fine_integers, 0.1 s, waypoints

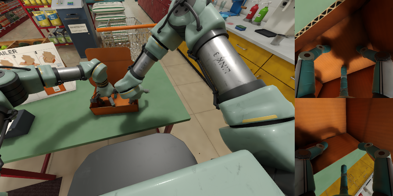R 534 -73 75, 57 -23 -79, 54 -62 57, 85, tips 0 -54 147, 42 24 147, -42 24 147. L 549 97 17, 0 -1 -100, 16 99 -1, 74, tips 0 44 146, 40 -23 146, -39 -23 146. Base. Camera 98 -18 548, 62 -16 -77, -25 -97 0
53393,-7289,7473,23929,10183,6385,8497,0,-5444,14730,4206,2447,14655,-4178,2434,14666,54887,9742,1729,-2503,-31313,158,7431,0,4439,14648,3977,-2288,14641,-3916,-2255,14631,0,0,0

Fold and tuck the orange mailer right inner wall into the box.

52806,-7964,7673,24564,8867,6413,6992,0,-4844,14730,4152,2421,14668,-4157,2436,14670,54795,10023,611,-2464,-31331,2,7226,0,4563,14678,3580,-1984,14743,-3824,-2102,14636,1,-5,-6
